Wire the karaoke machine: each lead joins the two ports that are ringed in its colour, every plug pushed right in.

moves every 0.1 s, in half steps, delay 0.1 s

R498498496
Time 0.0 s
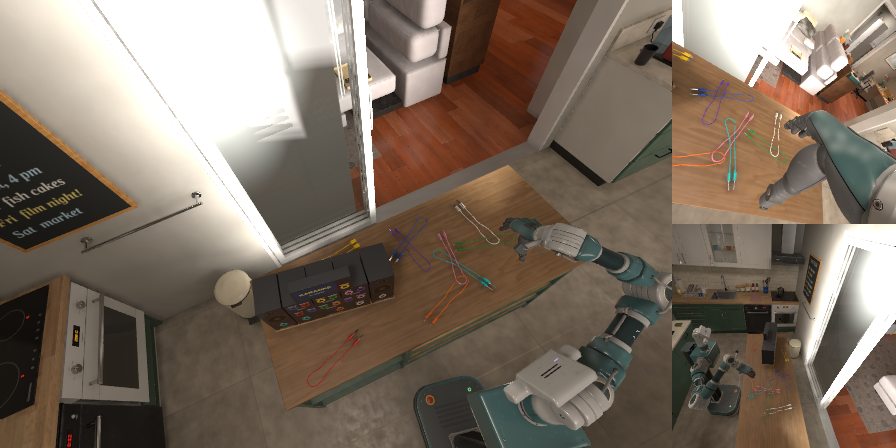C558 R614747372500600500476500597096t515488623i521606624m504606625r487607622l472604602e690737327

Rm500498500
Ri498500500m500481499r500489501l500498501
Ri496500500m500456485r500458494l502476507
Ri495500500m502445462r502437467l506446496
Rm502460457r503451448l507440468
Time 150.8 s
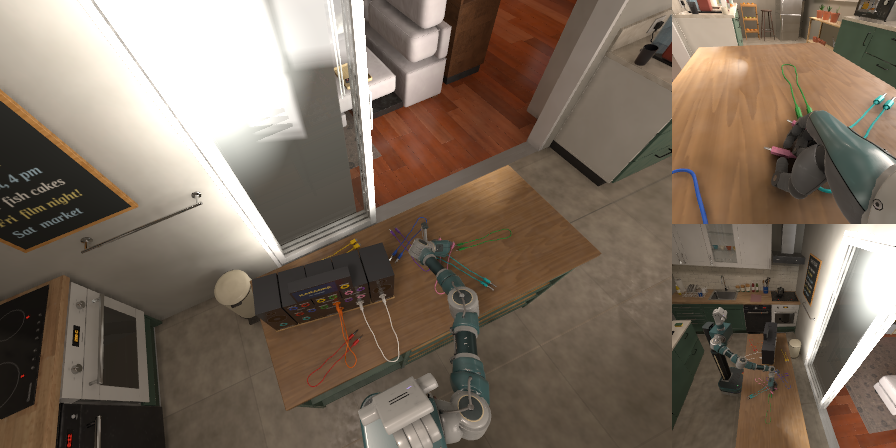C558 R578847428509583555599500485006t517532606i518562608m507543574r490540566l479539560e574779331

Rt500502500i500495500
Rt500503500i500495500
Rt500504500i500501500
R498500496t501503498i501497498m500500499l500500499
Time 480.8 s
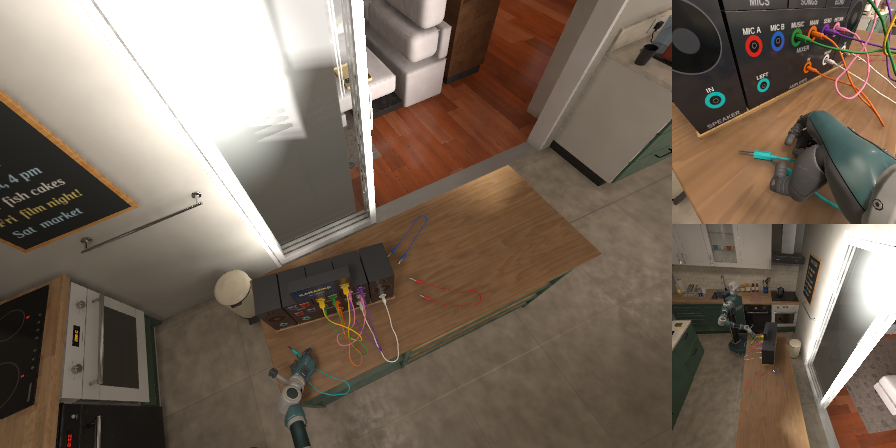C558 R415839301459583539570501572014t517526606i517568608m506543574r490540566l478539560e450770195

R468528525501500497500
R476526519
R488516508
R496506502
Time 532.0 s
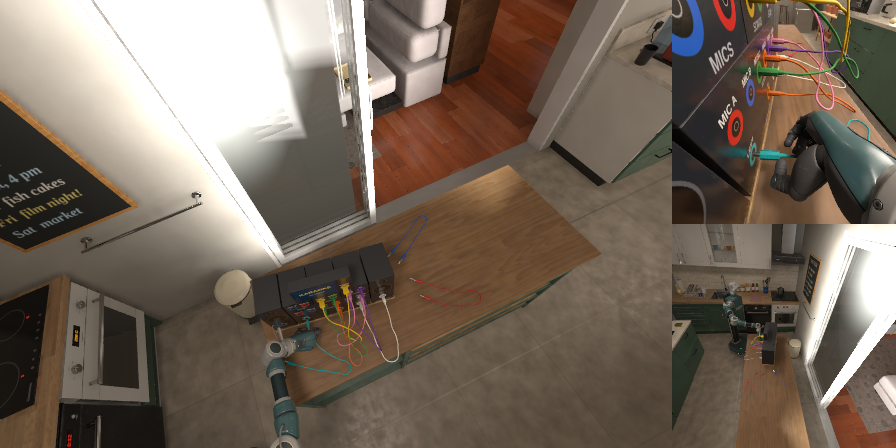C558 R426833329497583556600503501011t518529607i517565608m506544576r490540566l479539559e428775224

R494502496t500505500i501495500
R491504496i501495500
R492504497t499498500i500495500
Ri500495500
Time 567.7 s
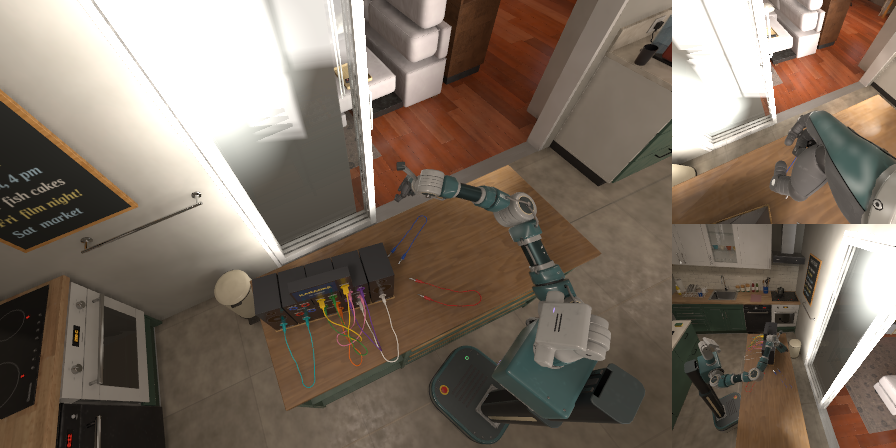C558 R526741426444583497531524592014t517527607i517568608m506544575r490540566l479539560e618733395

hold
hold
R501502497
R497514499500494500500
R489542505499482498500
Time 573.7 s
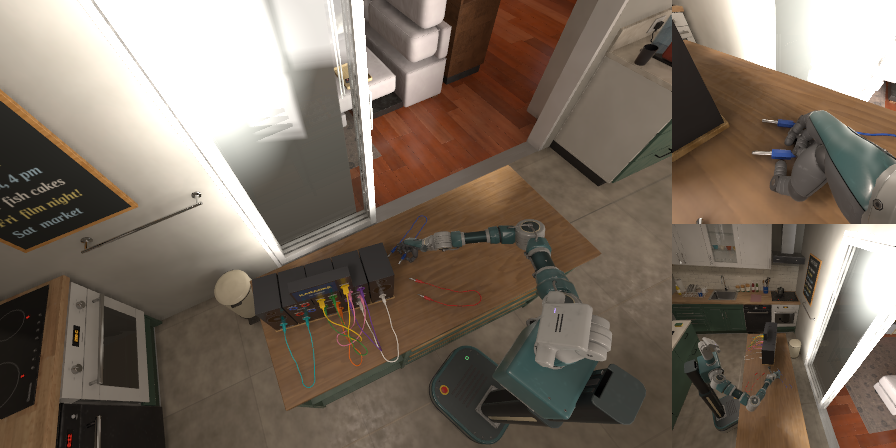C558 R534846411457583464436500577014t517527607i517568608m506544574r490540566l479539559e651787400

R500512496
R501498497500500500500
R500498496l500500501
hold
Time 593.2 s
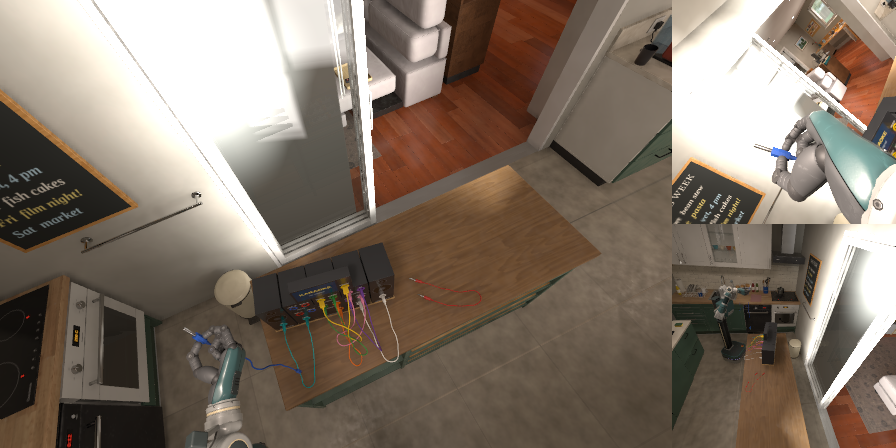C558 R408660286422497562562501578002t518533607i518556609m506545563r490543556l478542551e473728212

R452552511500508500500
R454550510500508500500
R456548511500508500500
R460544509503506501500
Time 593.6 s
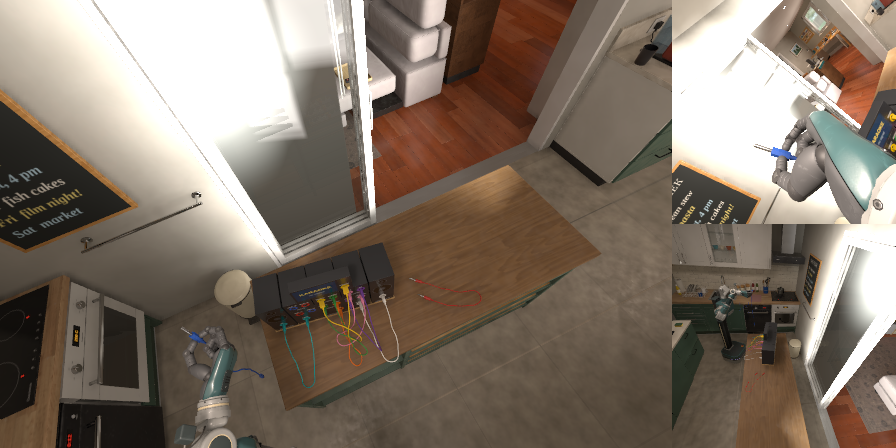C558 R399671289425497566566500575002t518533607i518556609m506545563r490543556l478542551e471731215

R463540507503506501500
R468534507500504500500
R473526505500504500500
R479520502
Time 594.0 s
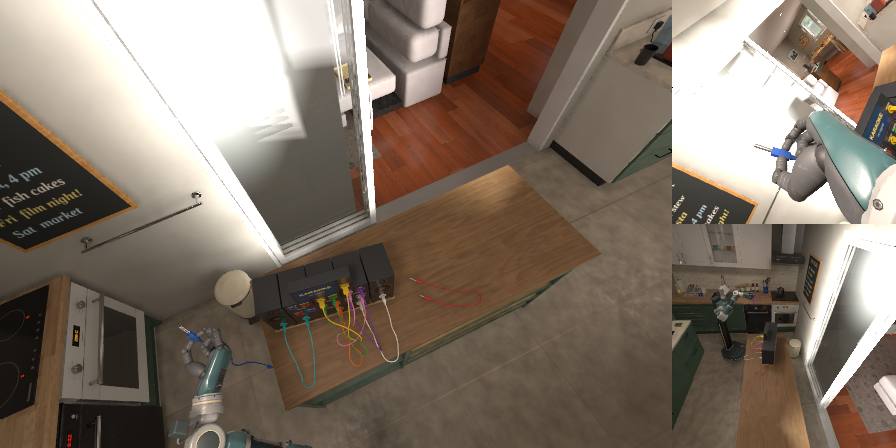C558 R392680291428496570570500572002t518533607i518556609m506545563r490543556l478542551e469733218

R485514501500502500500
R490508498
hold
R496500497
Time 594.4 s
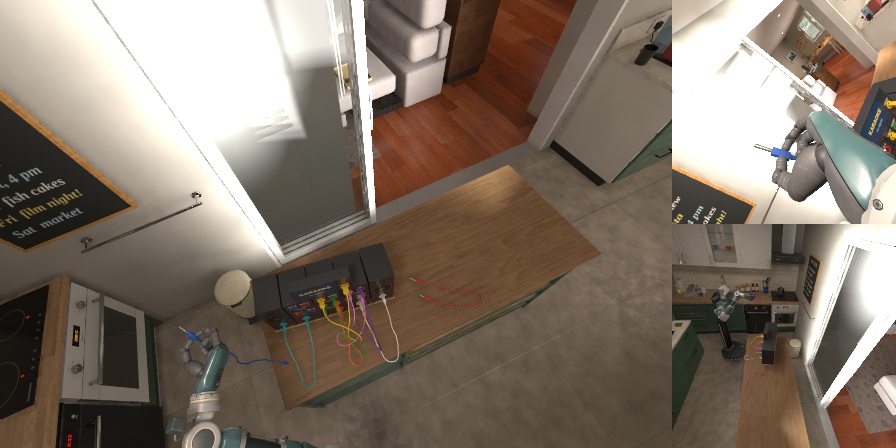C558 R390683292429496571571500571002t518533607i518556609m506545563r490543556l478542551e468734220

hold
hold
hold
hold
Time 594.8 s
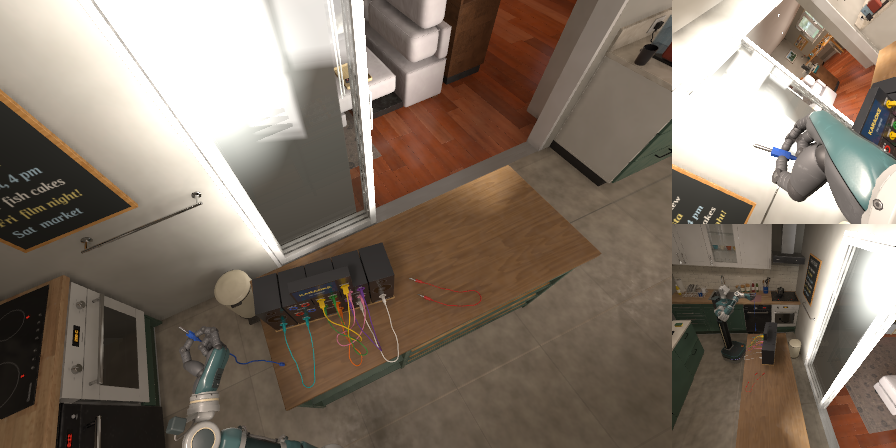C558 R390683292429496571571500571002t518533607i518556609m506545563r490543556l478542551e468734220

hold
hold
hold
hold
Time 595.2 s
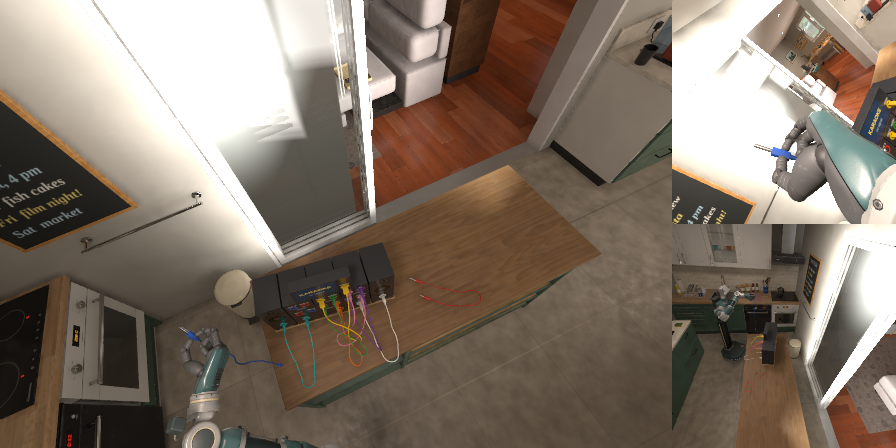C558 R390683292429496571571500571002t518533607i518556609m506545563r490543556l478542551e468734220

hold
hold
hold
Rt499512494
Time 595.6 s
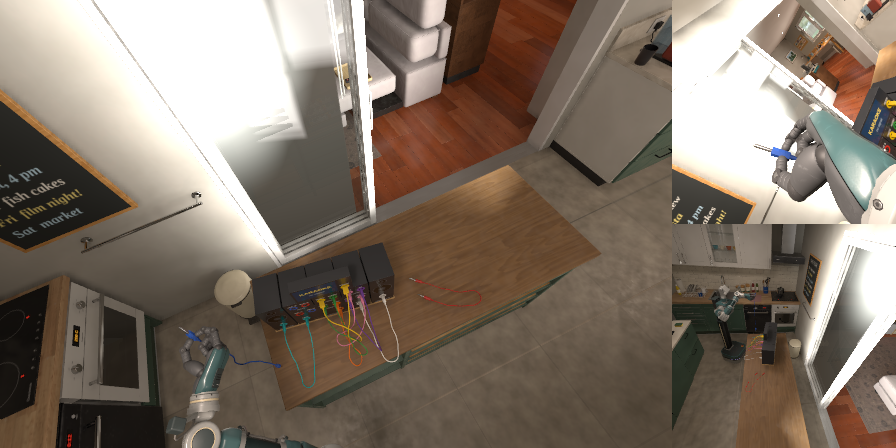C558 R390683292429496571571500571002t518533607i518556609m506545563r490543556l478542551e468734220

hold
hold
hold
hold
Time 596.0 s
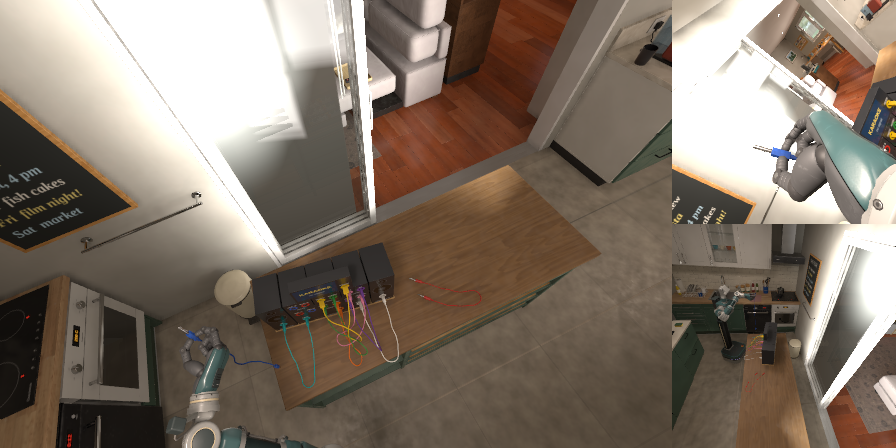C558 R390683292429496571571500571002t518534607i518556609m506545563r490543556l478542551e468734220

hold
hold
hold
hold
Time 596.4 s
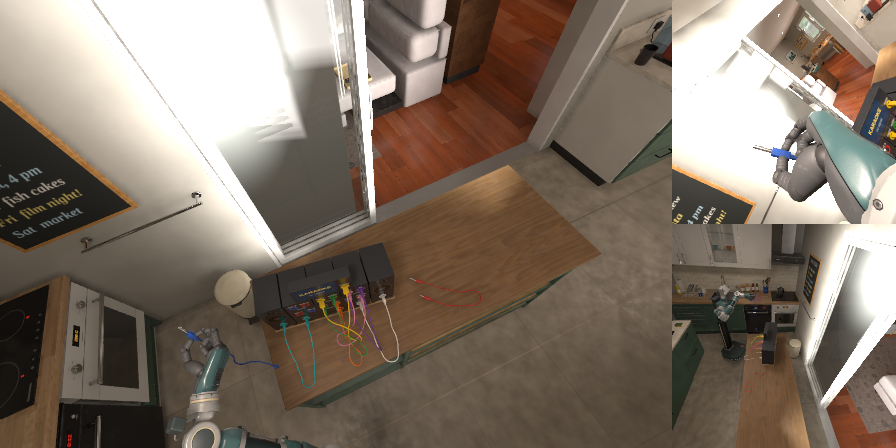C558 R390683292429496571571500571002t518534607i518556609m506545563r490543556l478542551e468734220

hold
hold
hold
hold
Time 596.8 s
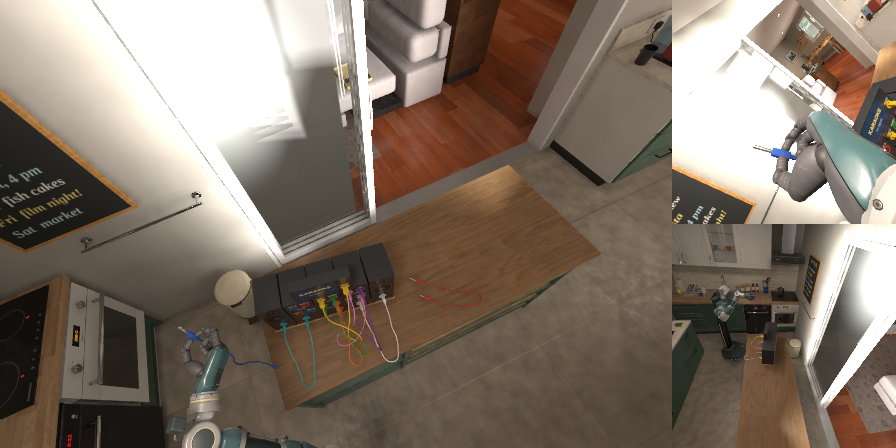C558 R390683292429496571571500571002t518534607i518556609m506545563r490543556l478542551e468734220

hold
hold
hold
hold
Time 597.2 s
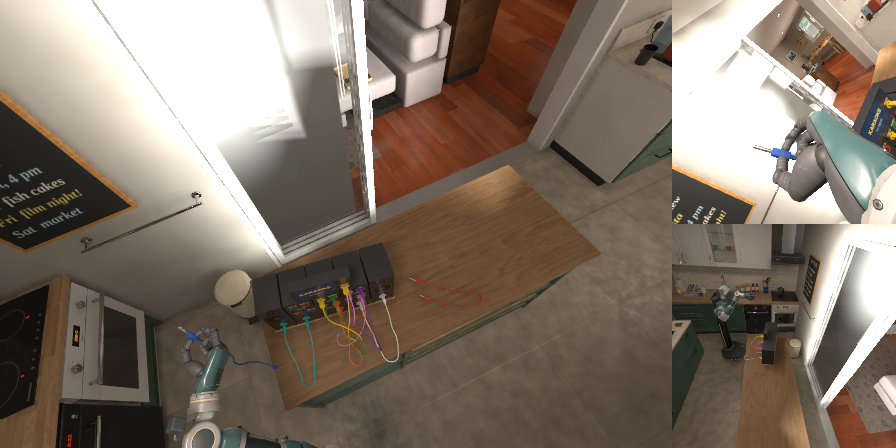C558 R390683292429496571571500571002t518534607i518556609m506545563r490543556l478542551e468734220

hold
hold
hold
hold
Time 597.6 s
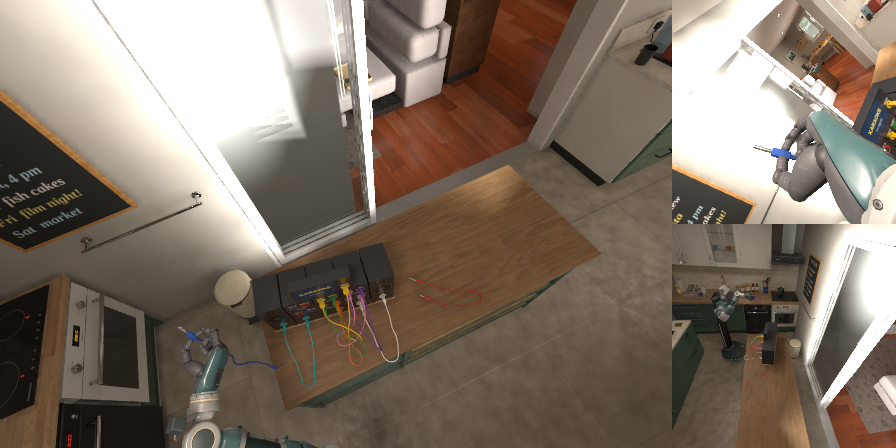C558 R390683292429496571571500571002t518534607i518556609m506545563r490543556l478542551e468734220

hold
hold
R496500497500502500500
R497510499
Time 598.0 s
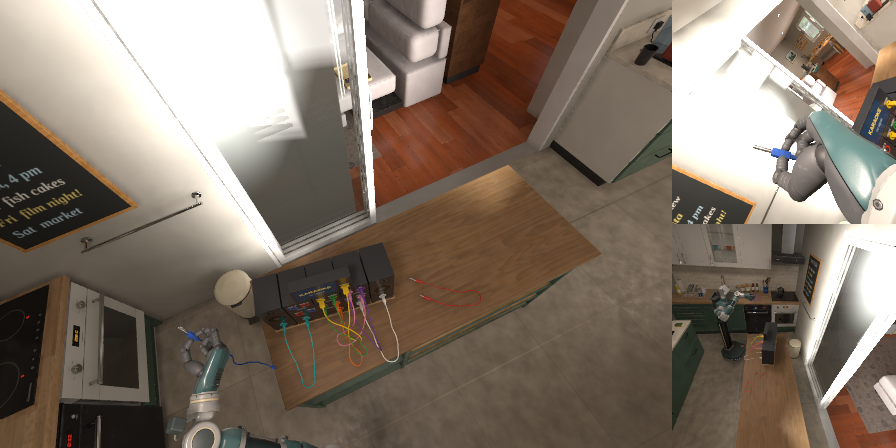C558 R390683292429496571571500571002t518534607i518556609m506545563r490543556l478542551e468734220

R496524497
R496548500497502499500
R496570500496502500500
R494590501493502499500
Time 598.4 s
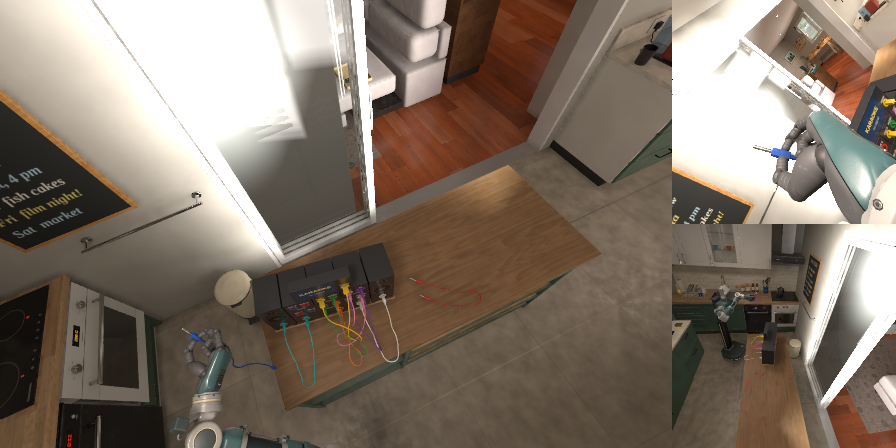C558 R390688292430496572572501570002t518534607i518556609m506545563r490543556l478542551e469737220

R498600501493504499500
R509596496489504496500e530536485
R524590490487502491500
R548578480484500486500t501513493
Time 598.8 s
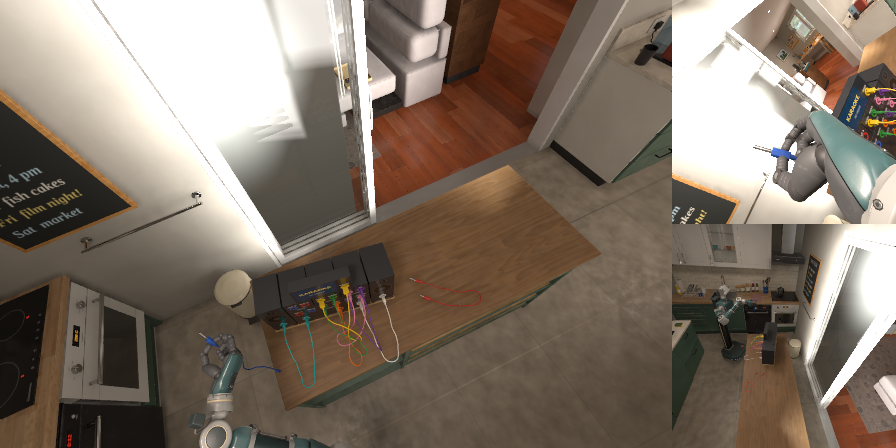C558 R390708293432501573573504568002t518533607i518556609m506545563r490543556l478542551e473745220

R564570477482500482500i503487492
R574562474479500481500t501514492i503486491
R576562473478500479500t501515492
R574564474478504478500t501516491i504485490
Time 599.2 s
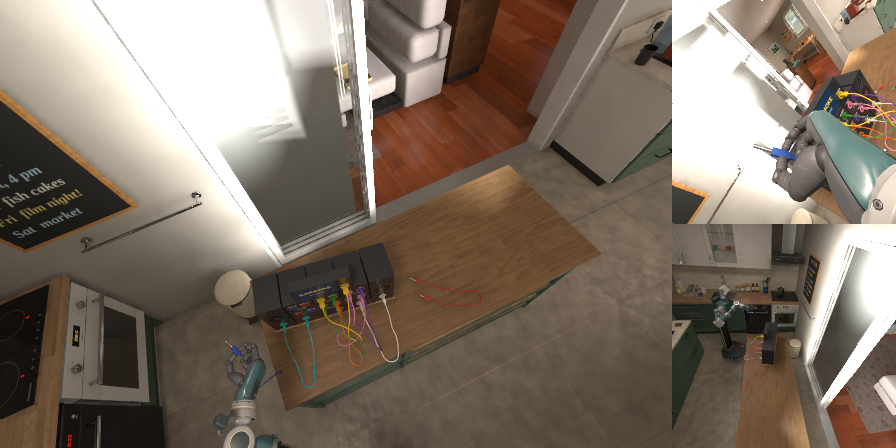C558 R403724289433517572574504567002t518534607i518556609m506545563r490543556l478542551e484750209

R567568477478506478500
R557574485478512478500
R549580491479516477500t500514492i503486491
R542584495479522477500t500512493i503488492
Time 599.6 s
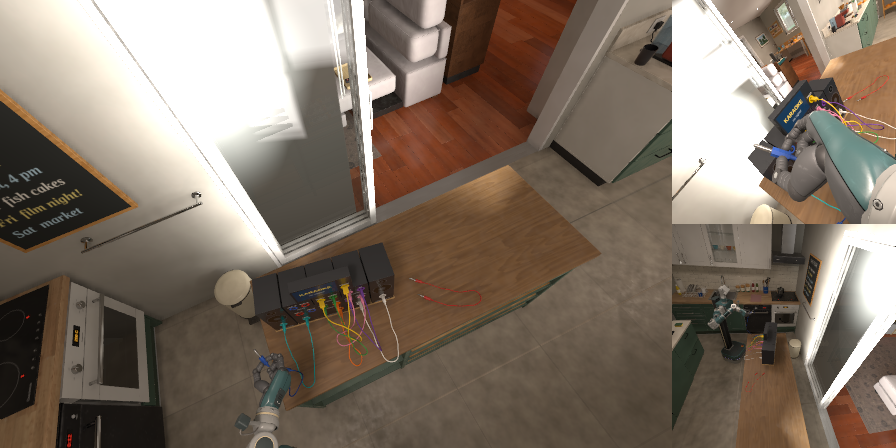C558 R418739285441538571577503563002t518534607i518556609m506545563r490543556l478542551e492753197

R540586495479524477500t500508496i502491495m500501499e505506493
R537590497481524476500
R539588498481524476500t500510495i502490494
R538590499479524477500t500511494i502489493
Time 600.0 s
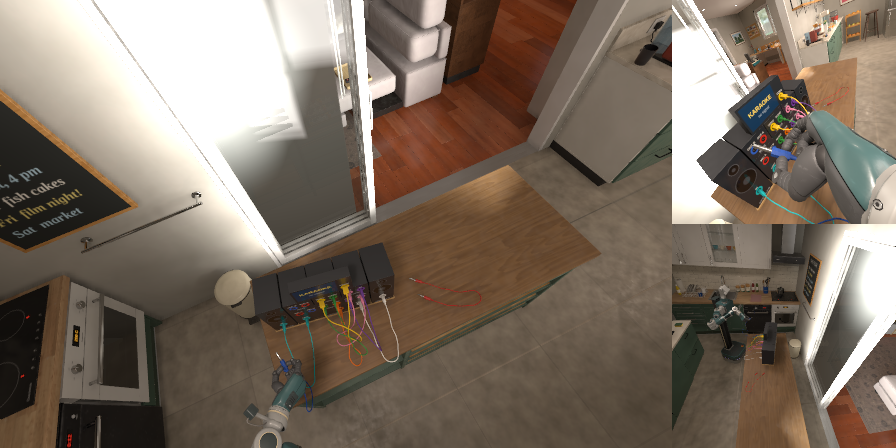C558 R428757284460556572586497550002t518533607i519556609m506546562r490543556l478542551e492755196

R535588503479524477500t500512494i502488493m500499501
R529586512482524478500
R522582527485522479500t500513493i501487492
R514578546487518482500t502513493
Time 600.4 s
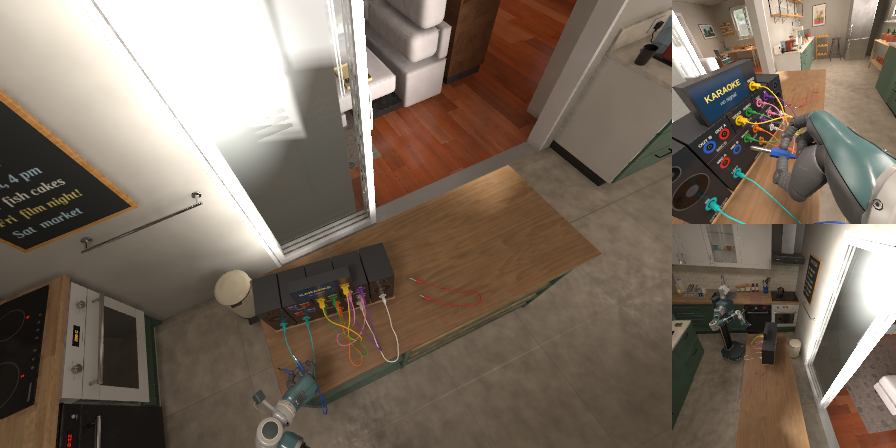C558 R436776285482571568593489536002t516533607i524556609m506545563r490543556l478542551e490759200

R507576563487516484500t503509495i497491494m500501499
R502574575488514486500t503508496i499492495e455516563
R498570580489512488500t503509495i501491494e450514561
R497568582492512488500t502511494i502489493
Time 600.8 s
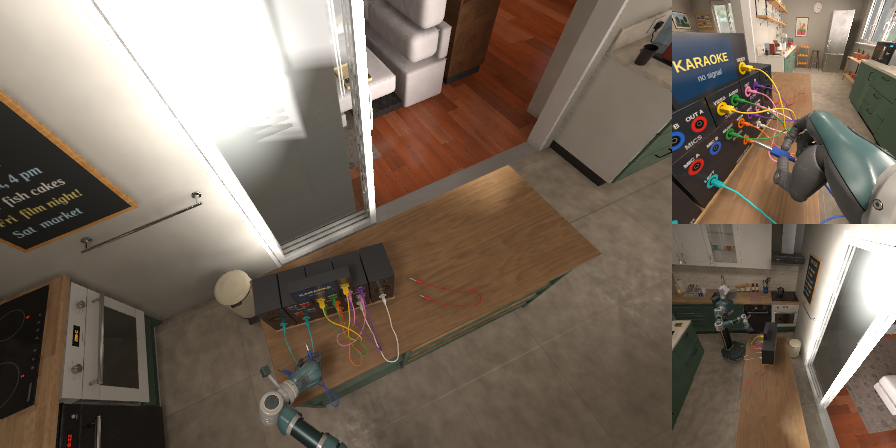C558 R439793298498578563594481527002t517534607i519556609m506546562r490543556l478542551e482763212

R496568581492512488500t502512494i502488492m500499501
R495560579492510488500t502514493i501486491e435510557
R492546573494508492500t502515492i501485490e433500554
R490528561497506495500t502516492i503485490e443498542
